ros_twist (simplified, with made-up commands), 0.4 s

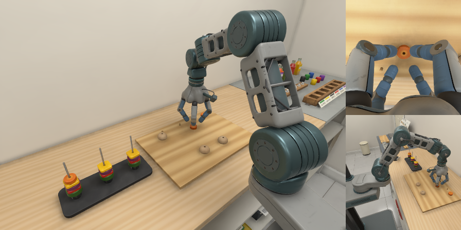R 622 -173 63, 0 0 -100, 72 69 0, 39, tips 0 -29 158, 29 0 157, 0 29 157, -29 0 157. Base. Camera 115 343 516, 67 -53 -52, -62 -78 -1

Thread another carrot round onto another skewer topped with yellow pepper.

twist: {linear: {x: -0.002, y: 0.001, z: -0.059}, angular: {x: 0.00, y: 0.00, z: 0.00}}
gripper: {position: 0.039}
thumb: {thumb_x: 0.000, thumb_y: 0.000, thumb_z: 0.000}
index: {index_x: 0.000, index_y: 0.000, index_z: 0.000}
middle: {middle_x: 0.000, middle_y: 0.000, middle_z: 0.000}
ring: {ring_x: 0.000, ring_y: 0.000, ring_z: 0.000}
cmd_vel: {linear: {x: 0.000, y: 0.000}, angular: {z: 0.000}}
